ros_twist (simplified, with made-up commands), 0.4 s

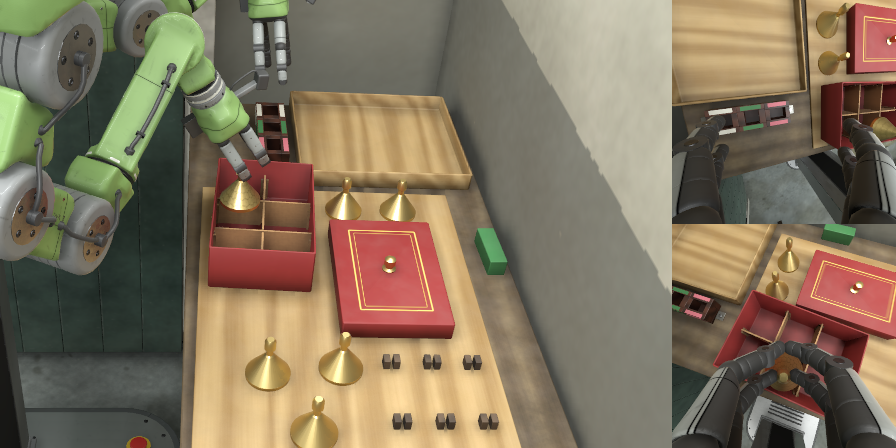R 329 125 941, 45 17 -88, 36 -93 1, 0, tips 19 -5 146, 18 8 146, -18 13 147, -18 -15 146. L 378 396 959, 14 -28 -95, -12 -96 27, 126, tips 18 74 147, 18 -74 147, -18 -74 147, -18 74 147. Base. Camera 262 -1077 1762, 14 78 -61, 99 -9 11

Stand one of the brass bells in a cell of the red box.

right_twist: {linear: {x: 0.001, y: -0.001, z: -0.116}, angular: {x: 0.00, y: 0.00, z: 0.00}}
right_gripper: {position: 0.000}
right_thumb: {thumb_x: 0.000, thumb_y: 0.000, thumb_z: 0.000}
right_index: {index_x: 0.000, index_y: 0.000, index_z: 0.000}
right_middle: {middle_x: 0.000, middle_y: 0.000, middle_z: 0.000}
right_ring: {ring_x: 0.000, ring_y: 0.000, ring_z: 0.000}
left_twist: {linear: {x: 0.000, y: 0.000, z: 0.000}, angular: {x: 0.00, y: 0.00, z: 0.00}}
left_gripper: {position: 0.126}
left_thumb: {thumb_x: 0.000, thumb_y: 0.000, thumb_z: 0.000}
left_index: {index_x: 0.000, index_y: 0.000, index_z: 0.000}
left_middle: {middle_x: 0.000, middle_y: 0.000, middle_z: 0.000}
left_ring: {ring_x: 0.000, ring_y: 0.000, ring_z: 0.000}
cmd_vel: {linear: {x: 0.000, y: 0.000}, angular: {z: 0.000}}
